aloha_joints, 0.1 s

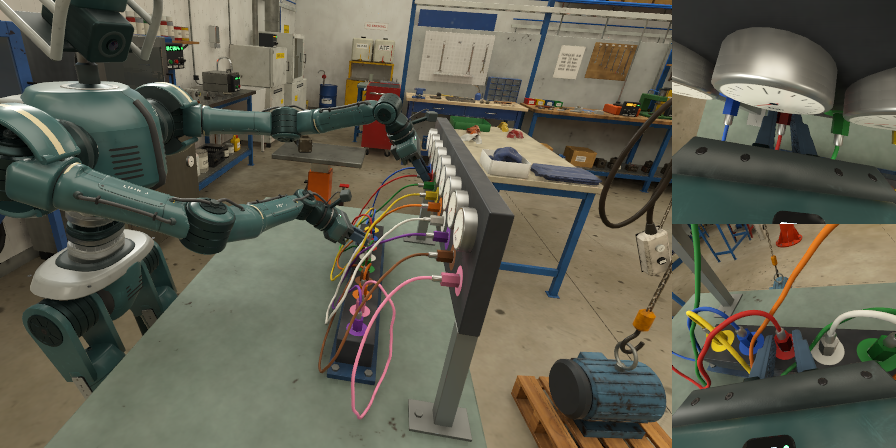R joints 69 -13 -92 57 12 -54 79, 611 191 90, 82 27 -50, 31 -95 0, 24. L joints 86 25 -62 47 48 -76 14, 741 304 257, 58 16 -80, 0 -98 -20, 20. Torso joints 477. Base. Camera 638 -730 562, -11 90 -42, 99 16 7
[1.508, 0.432, -1.077, 0.819, 0.846, -1.321, 0.247, 0.18, 1.211, -0.223, -1.611, 0.997, 0.217, -0.943, 1.373, 0.22, 0.477, 0.000, 0.000, 0.000]

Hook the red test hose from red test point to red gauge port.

[1.507, 0.432, -1.075, 0.819, 0.851, -1.325, 0.245, 0.29, 1.210, -0.223, -1.611, 0.997, 0.217, -0.942, 1.373, 0.29, 0.477, 0.000, 0.000, 0.000]
